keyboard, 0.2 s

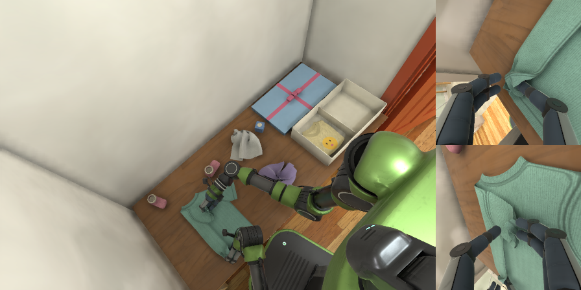R -235 1219 273, -45 80 -40, 59 60 53, 24, tips 0 -21 145, 12 21 146, -12 20 146. L -130 1222 70, -48 74 -47, 14 59 79, 26, tips 0 23 146, 12 -20 147, -12 -20 147. Base. Camera 1257, -13 89 43, 99 15 0

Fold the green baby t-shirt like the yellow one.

R> d14 r9 w12 i2 l2 L> d11 r8 w10 i1 e1 l3
